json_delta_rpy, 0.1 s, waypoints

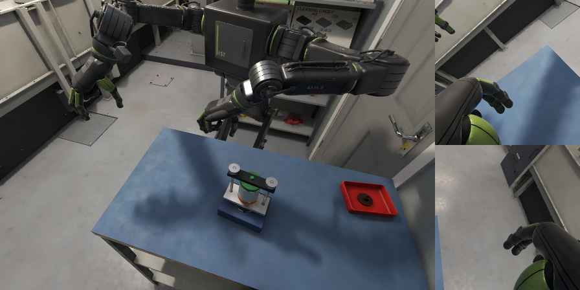R 619 -104 269, -1 0 -100, 92 -40 -1, 75, tips 15 2 125, 24 92 126, 6 91 126, -10 40 66, -22 39 59. L 440 171 203, 0 0 -100, -33 94 0, 61, tips 15 -9 124, 24 -84 125, 7 -85 126, -10 -41 66, -22 -39 60. Base. Camera 828 417 639, -57 -37 -74, -56 83 2

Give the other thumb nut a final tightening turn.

{"done": true}
